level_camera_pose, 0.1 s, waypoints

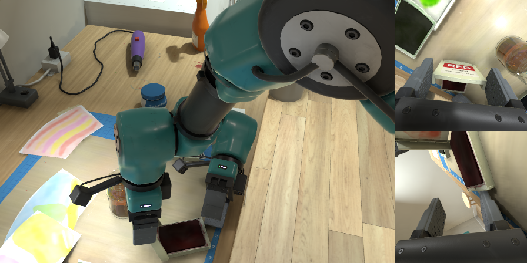R 35 636 491, -26 41 -88, 12 91 39, 56. L -98 586 450, -10 99 -2, -24 0 97, 81. Camera 1434, 0 65 76, 100 -1 0
R509659373474541412512591539056 L475646363490599498476500597081

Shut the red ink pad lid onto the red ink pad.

R509659373474541413512591539056 L488648365500600500476500597080
